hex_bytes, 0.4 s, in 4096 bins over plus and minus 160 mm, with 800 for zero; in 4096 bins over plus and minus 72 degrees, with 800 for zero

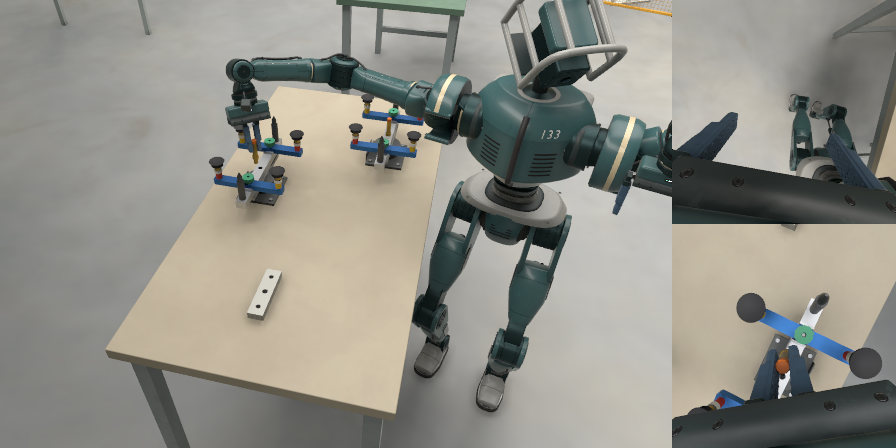R -223 866 1278, 14 94 -32, -91 -1 -41, 13. L 632 722 823, 0 100 0, -88 0 48, 110. Base. Camera 1065, 0 67 74, 100 -1 0

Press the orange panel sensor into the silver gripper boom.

4346F78858057FB801FF3800800800800800800000800800800
